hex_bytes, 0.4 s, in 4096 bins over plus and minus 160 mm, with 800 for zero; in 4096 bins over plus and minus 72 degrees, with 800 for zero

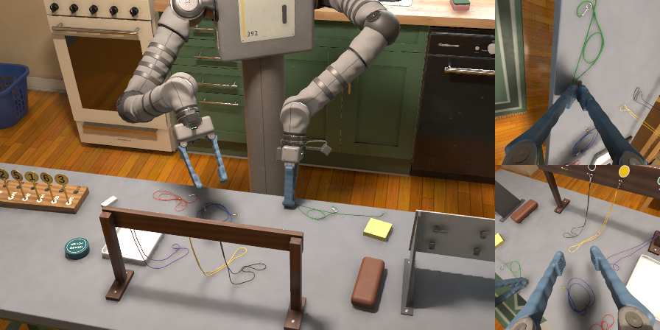R -146 965 1233, 29 69 -66, -91 0 -41, 50. L 57 1129 1333, -12 88 -46, -21 -48 -85, 0. Camera 1965, -3 60 80, 100 5 0

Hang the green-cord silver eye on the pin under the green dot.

80080080080080080098C7EB77C7BA800800800FFF
